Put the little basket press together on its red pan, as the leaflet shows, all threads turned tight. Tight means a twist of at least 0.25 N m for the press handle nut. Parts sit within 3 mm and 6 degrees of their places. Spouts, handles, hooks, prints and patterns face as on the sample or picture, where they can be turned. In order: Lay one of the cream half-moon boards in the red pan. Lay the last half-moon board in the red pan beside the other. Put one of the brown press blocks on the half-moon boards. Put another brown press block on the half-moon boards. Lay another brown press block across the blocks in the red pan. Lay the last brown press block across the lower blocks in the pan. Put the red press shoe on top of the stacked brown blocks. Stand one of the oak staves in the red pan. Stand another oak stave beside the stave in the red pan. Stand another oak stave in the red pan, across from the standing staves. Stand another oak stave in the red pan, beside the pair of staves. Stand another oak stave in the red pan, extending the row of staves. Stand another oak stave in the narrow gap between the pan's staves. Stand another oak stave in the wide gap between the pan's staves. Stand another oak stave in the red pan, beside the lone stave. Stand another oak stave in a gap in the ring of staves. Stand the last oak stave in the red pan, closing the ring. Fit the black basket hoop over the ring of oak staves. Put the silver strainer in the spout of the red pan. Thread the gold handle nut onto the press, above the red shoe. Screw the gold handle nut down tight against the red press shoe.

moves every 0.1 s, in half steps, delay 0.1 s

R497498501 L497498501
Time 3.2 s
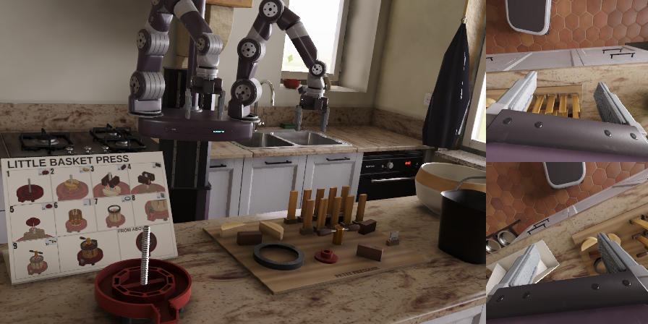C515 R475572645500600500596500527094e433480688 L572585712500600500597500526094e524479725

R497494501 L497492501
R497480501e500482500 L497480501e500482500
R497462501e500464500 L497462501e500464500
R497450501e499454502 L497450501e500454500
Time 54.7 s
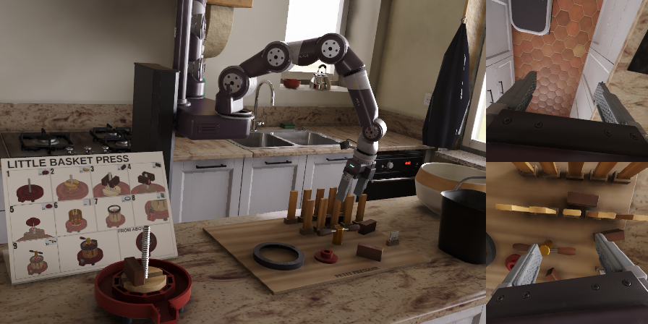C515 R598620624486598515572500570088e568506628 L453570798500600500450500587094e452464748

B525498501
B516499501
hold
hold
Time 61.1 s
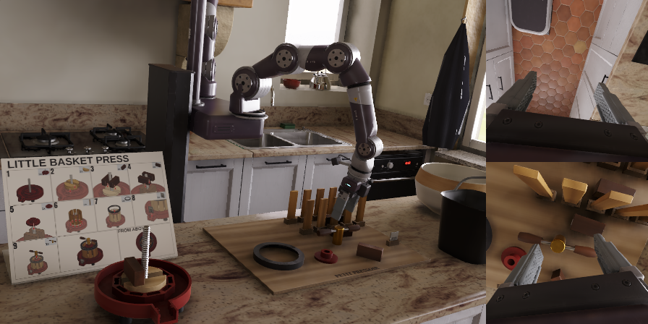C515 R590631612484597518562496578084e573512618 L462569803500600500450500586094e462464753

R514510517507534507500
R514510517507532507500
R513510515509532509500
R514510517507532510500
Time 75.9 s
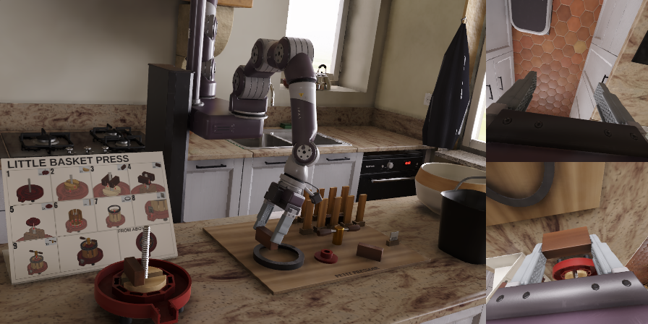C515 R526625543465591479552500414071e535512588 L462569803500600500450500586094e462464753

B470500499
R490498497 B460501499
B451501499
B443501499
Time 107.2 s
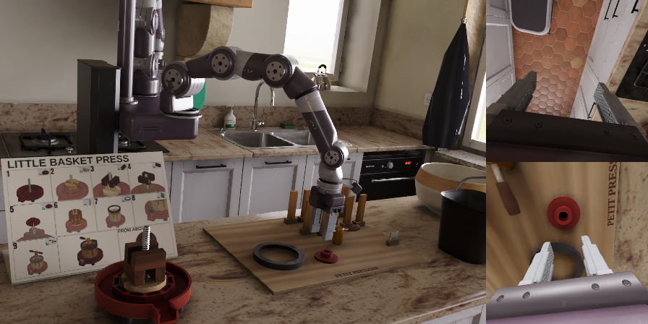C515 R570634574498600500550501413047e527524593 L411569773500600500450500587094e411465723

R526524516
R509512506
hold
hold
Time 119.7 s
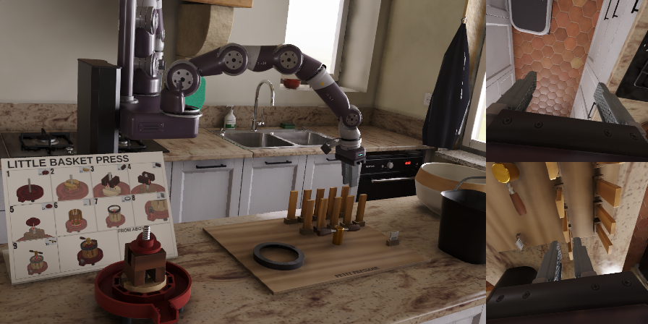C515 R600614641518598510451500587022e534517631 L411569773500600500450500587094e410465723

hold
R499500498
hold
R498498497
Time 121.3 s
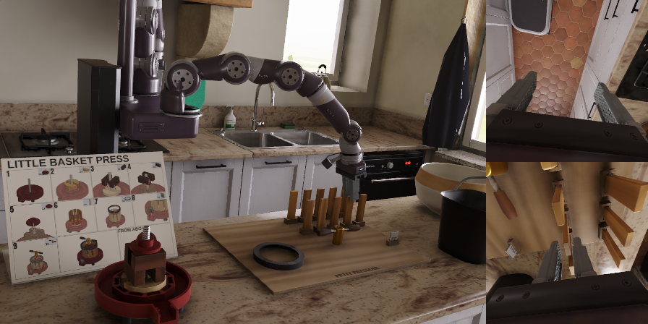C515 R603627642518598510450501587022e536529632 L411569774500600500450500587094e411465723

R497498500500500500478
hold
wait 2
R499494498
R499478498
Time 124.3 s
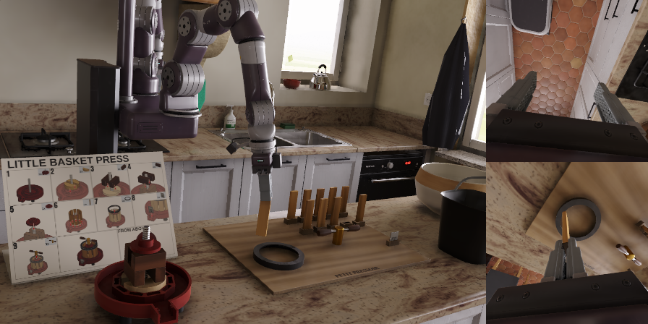C515 R524608563518598496521500598008e493489587 L411569773500600500450500587094e411465723

R407504426498524501500
R407502426498524501500
R407502426498524501500
R409502425498524501500
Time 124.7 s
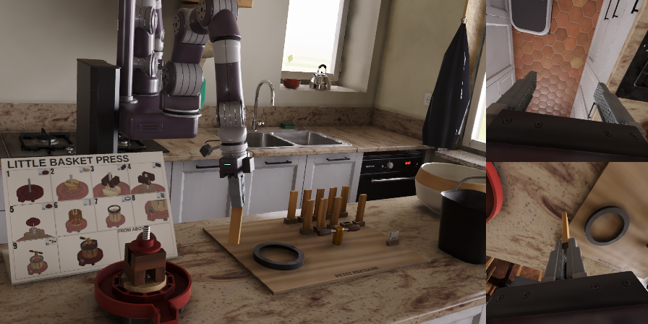C515 R505609547517598493537500593008e481490579 L411569773500600500450500587094e411465723

R407504426497524500500
R409504425497524500500
R410502427497524500500
R410502427497524500500
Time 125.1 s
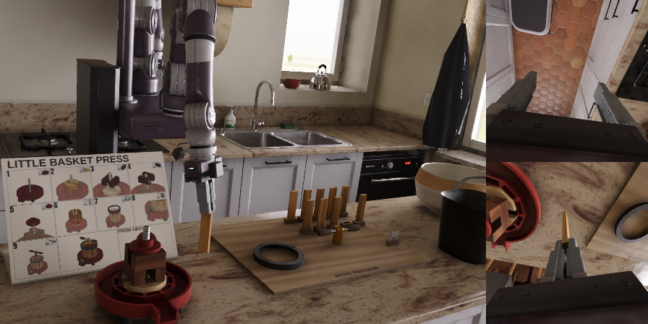C515 R486609532517598490552500586008e469493572 L411569773500600500450500587094e411465723

R415504430499522498500
R437514447500518500500
R463520470498510501500
R485516489
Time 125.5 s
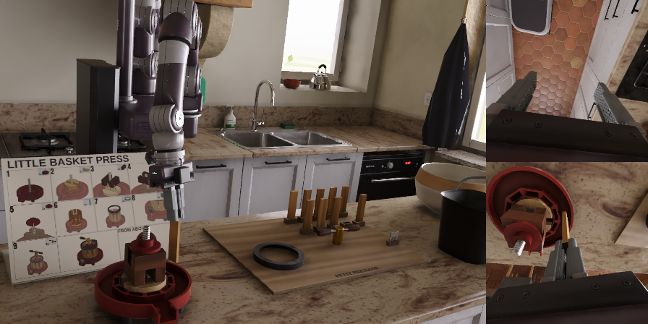C515 R469611518517598487564499577008e459497566 L410569773500600500450500587094e411465723

R498506497498502501500
R501500502
hold
hold
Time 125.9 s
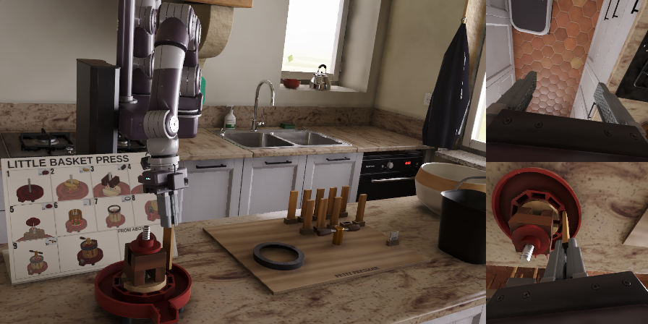C515 R467613516516598486566500576008e458499564 L411569773500600500450500587094e411465723

hold
R502498503
hold
hold
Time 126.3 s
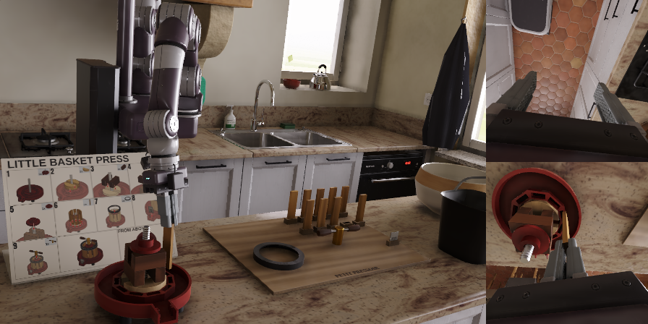C515 R467613516516598486566500576008e458499564 L410569773500600500450500587094e411465723

hold
R500498500 L501498502
R498500497
R495502494
R495504494
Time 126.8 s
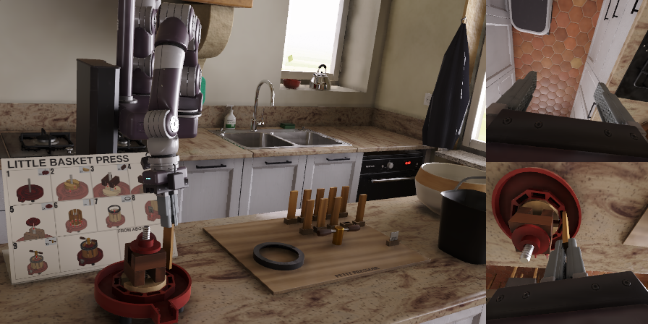C515 R467613516516598486566500576008e458499564 L411569773500600500450500587094e411465723

R498506497
R500508500
R501508502
R501508502 L501500504
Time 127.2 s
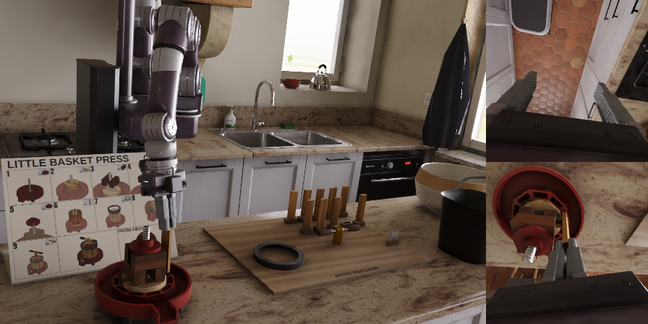C515 R467615515516598486566500576008e458501563 L411569773500600500450500587094e411465723

R501510502
R501510502
R501510502
R500508503
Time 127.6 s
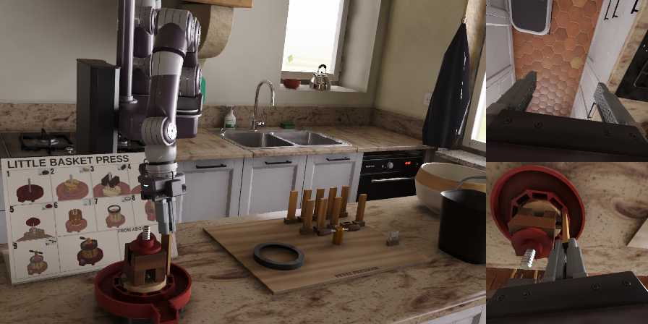C515 R467617515516598486566500576008e458503562 L410569773500600500450500587094e411465723

R500508503
R502508503
R502508503
hold
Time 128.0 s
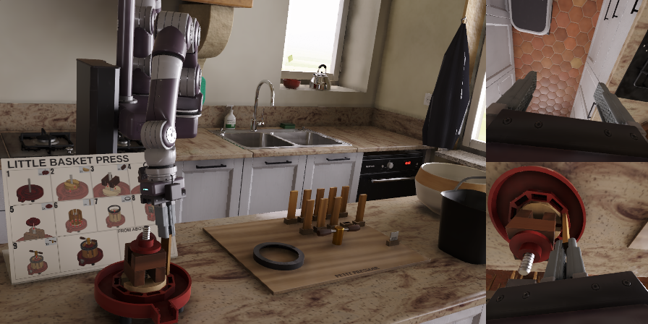C515 R467619515516598486566500576008e458505561 L410569773500600500450500587094e411465723

R500502503
hold
R501498502
R501496502500502500510
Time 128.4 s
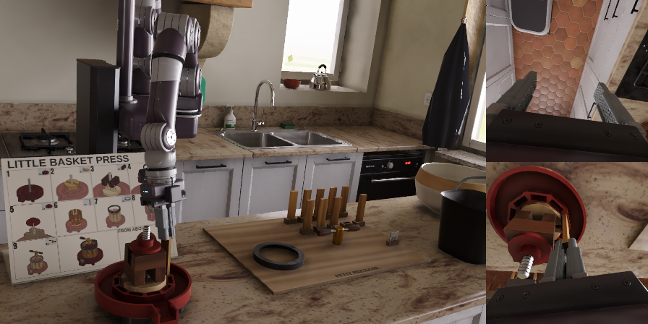C515 R467620515516598486566500576008e458505561 L410569773500600500450500587094e411465723

R501498502500502500508
hold
hold
R501494504
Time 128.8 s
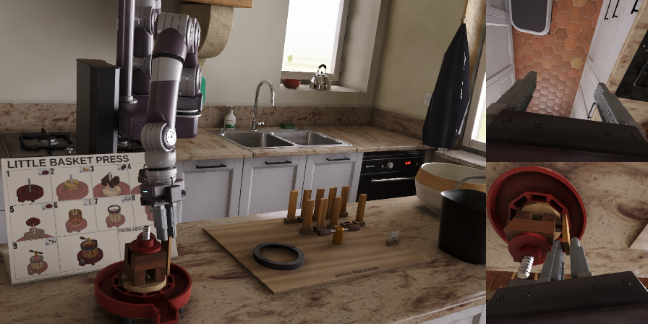C515 R467620515516598486566500575016e458505561 L410569773500600500450500587094e411465723

R497476507
R501460512498498501500
R523458525498492501500
R551466540500488503500
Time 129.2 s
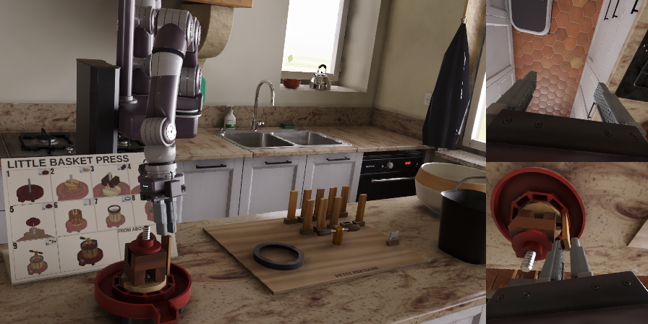C515 R466616515515598486566501575016e458502563 L410569773500600500450500587094e411465723

R576480551501484504500
R593492557499480506506
R599500559499478506500
R599500559501478504500
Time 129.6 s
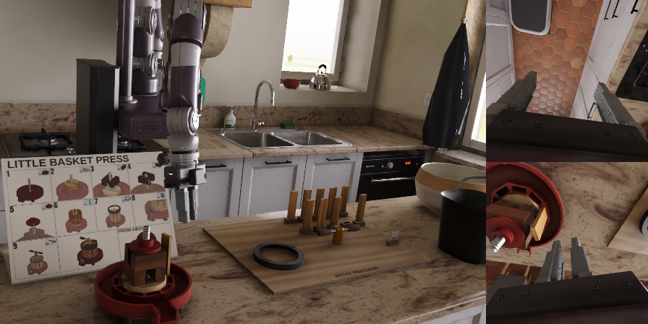C515 R480611525514598487557503582022e467495568 L410569773500600500450500587094e411465723

R599498559501478504500
R598498560501478504500
R596498561501478504500
R597500566501478504500
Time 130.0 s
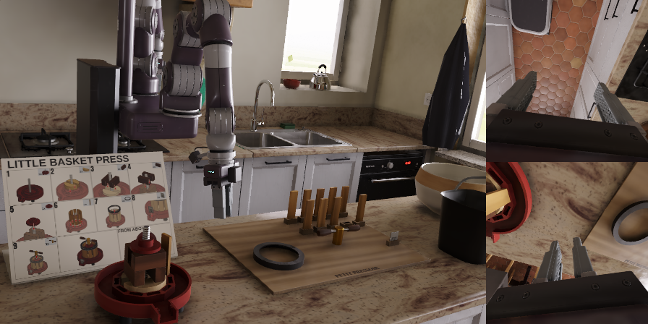C515 R500612536512599488544506590022e480493573 L411569773500600500450500587094e411465723

R594500568501478504500
R593498571502478503500
R590498573502476503500
R587500576502476503500
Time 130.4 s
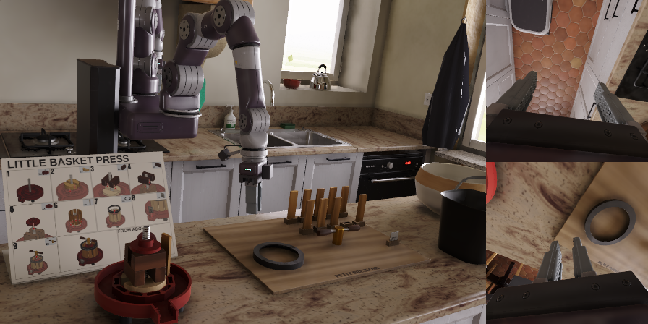C515 R520612550510599490529507595022e494493581 L411569773500600500450500587094e411465723

R585500580501476504500
R584498582501476504500
R579498586502476503500
R575498587502476503500
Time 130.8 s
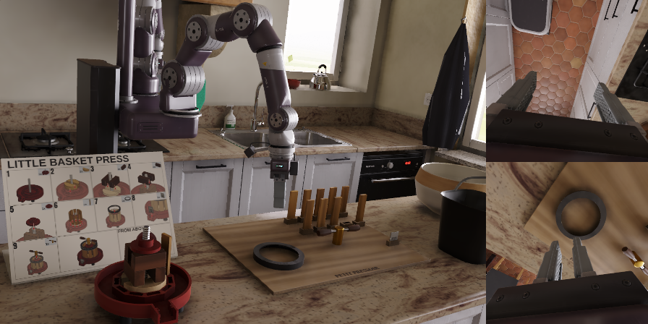C515 R538612566507599492512507599022e506494591 L411569773500600500450500587094e411465723

R573498588502476503500
R573500591502476503500
R569500593504476502500
R567500592504476502500
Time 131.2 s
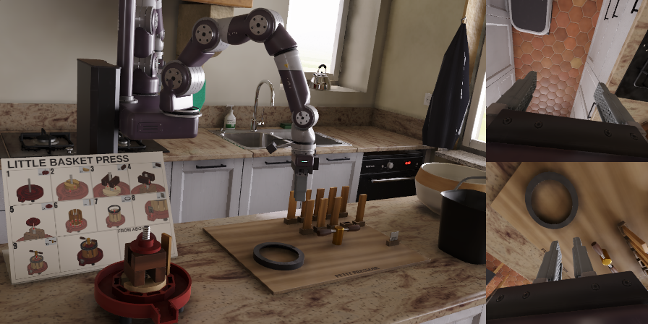C515 R553612584505600494495507600022e514496602 L411569773500600500450500587094e411465723

R569498593502476503500
R568498591502476503500
R569498593504476502500
R569500593504476502500
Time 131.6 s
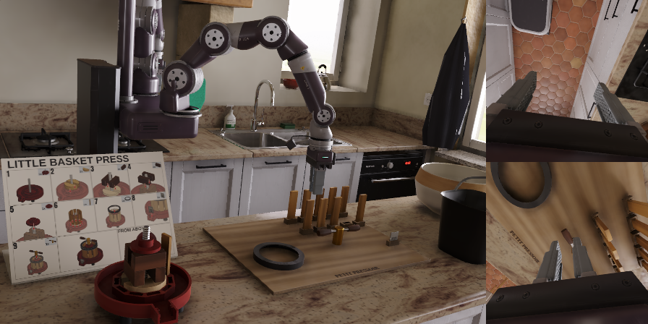C515 R567612603503600496479505598022e522500614 L411569773500600500450500587094e411465723

R568500591504476502500
R568500591504476502500
R567498590504476502500
R561502584504478502500
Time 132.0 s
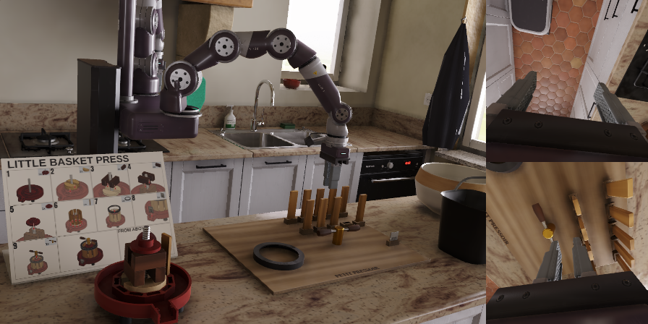C515 R581612622501600498462503593022e528508624 L411569774500600500450500587094e411465723

R543512560503484500500
R525520534502490499500
R509514513
hold
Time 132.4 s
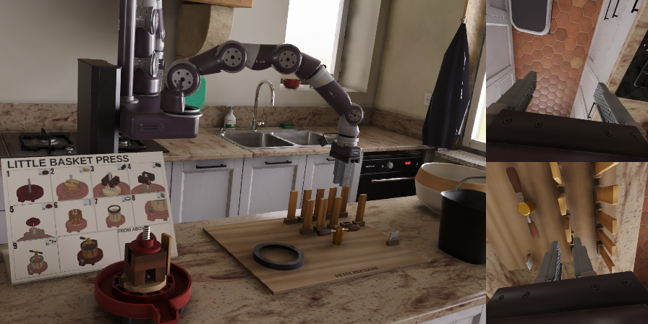C515 R591614635500600499452501588022e533518631 L411569774500600500451500587094e411465723

hold
hold
hold
hold
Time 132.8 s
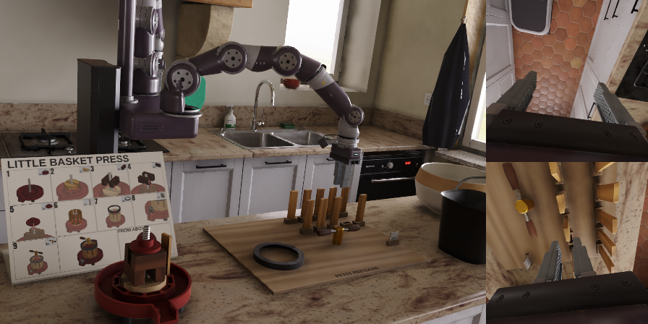C515 R591615636500600499451501587022e533519631 L411569773500600500450500587094e410465723

R499500498
R498500497
hold
hold
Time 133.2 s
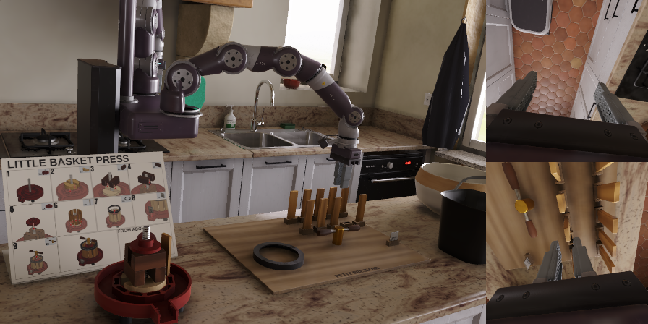C515 R591615635500600499451501587022e533519631 L411569774500600500450500587094e410465723

hold
R494516499
R493534500501498502500
R494546499
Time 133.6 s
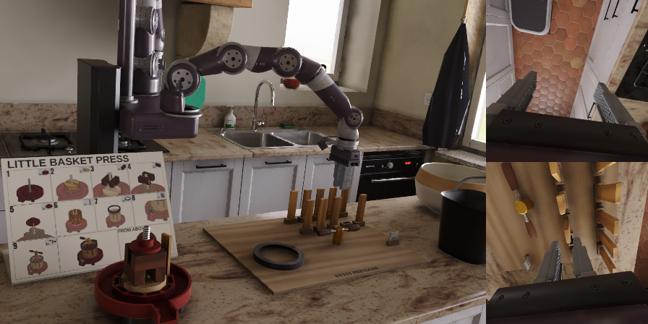C515 R591617635500600499451501587022e533519631 L411569774500600500450500587094e410465723

R497546500
R497538500
R497526500
R497512500
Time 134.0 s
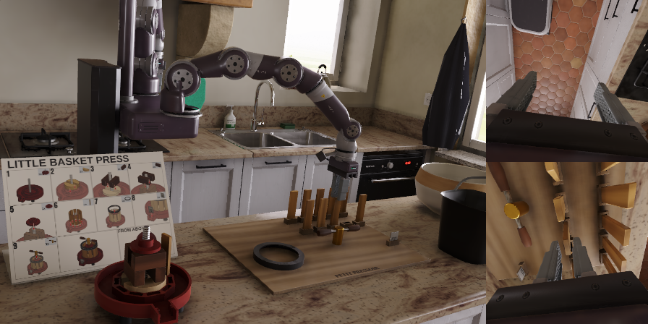C515 R591626635499600500451500587022e535527631 L411569774500600500450500587094e410465723

hold
hold
R497498500500500500478
hold
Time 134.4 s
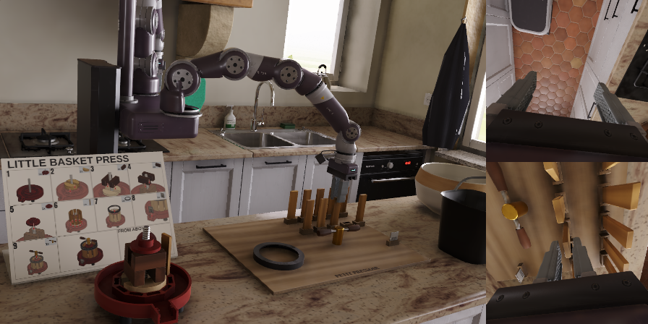C515 R590627635500600500450500587021e535528631 L411569774500600500450500587094e410465723

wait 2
R499494498
R499478498
R498458497
R494444477499494498500
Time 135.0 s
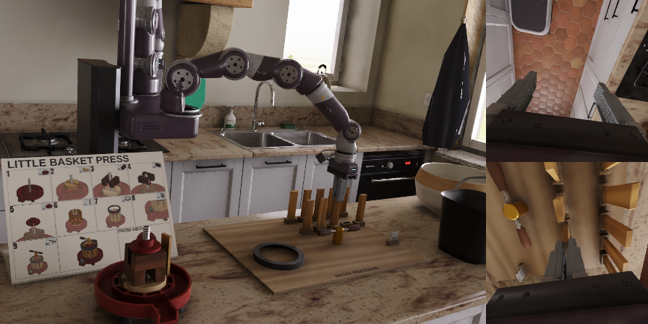C515 R591626635500600500450500587008e535527631 L411569774500600500450500587094e410465723

R490438453497490500500
R478446425497488500500
R461456408496490501500
R441466402
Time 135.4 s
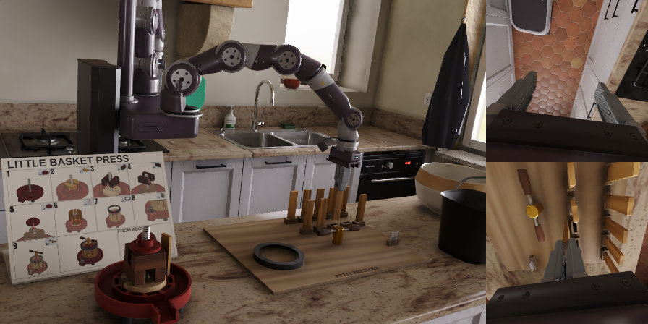C515 R589615627501600499446501584008e532516626 L411569774500600500450500587094e410465723

R427472409497502500500
R414480419498510501500
R406484425498516501500
R404488429501518502500
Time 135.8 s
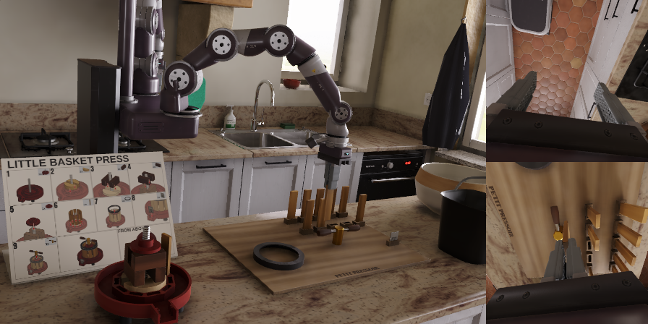C515 R575609608501600497446503584008e525503616 L411569773500600500450500587094e411465723

R402490430501518502500
R402494430501518502500
R402496430500516503500
R402498430500516503500
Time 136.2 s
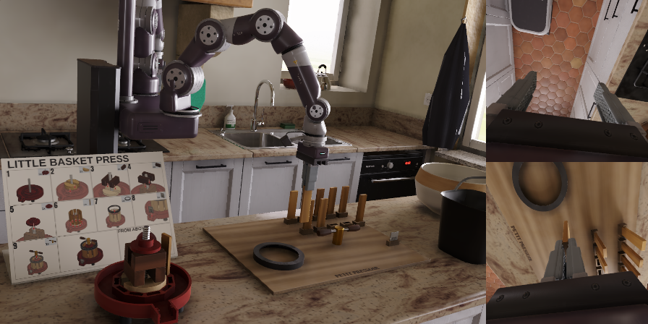C515 R556607593501600498457502590008e515494607 L411569774500600500450500587094e411465723

R404498429500516500500
R404500429500516500500
R404502429500514503500
R402504430500516503500
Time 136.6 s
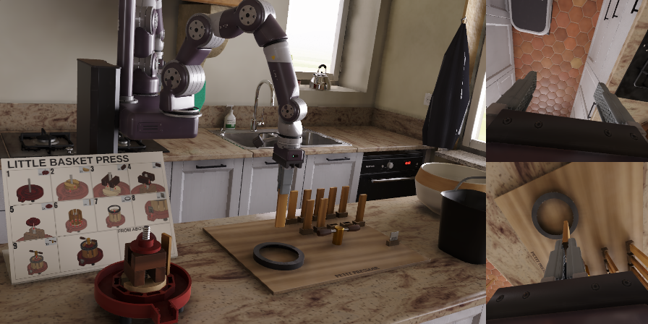C515 R536607578501600499467501594008e505489597 L411569773500600500450500587094e411465723

R405502430498516501500
R405502430498516501500
R402502430501514502500
R402502430501514502500
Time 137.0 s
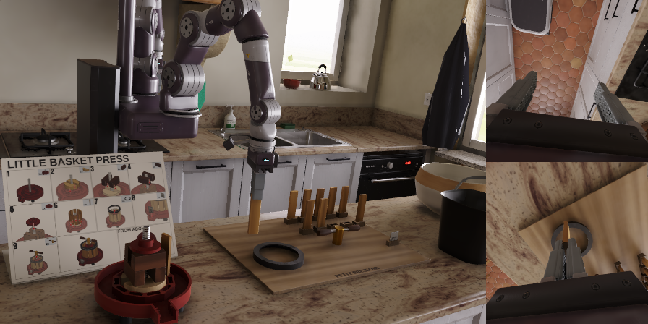C515 R517608564501600499478501597008e495488587 L411569773500600500450500587094e411465723

R404504429498516501500
R405504430498516501500
R405504430500514503500
R405502430500514503500
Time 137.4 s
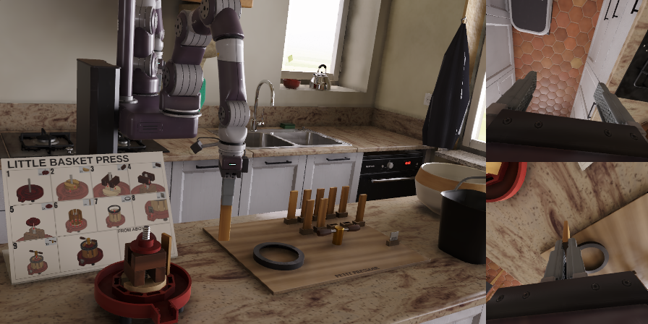C515 R497609549501600500488500599008e482489577 L411569773500600500450500587094e411465723

R404502431498516501500
R404504431498516501500
R404504431500514503500
R405504430500514503500
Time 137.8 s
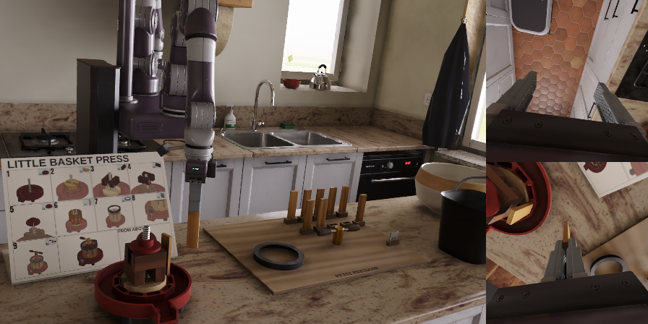C515 R477610535501600500498500600008e470492569 L411569773500600500450500587094e411465723

R412504436498514501500
R433514452498510501500
R460522472498506501500
R483516487
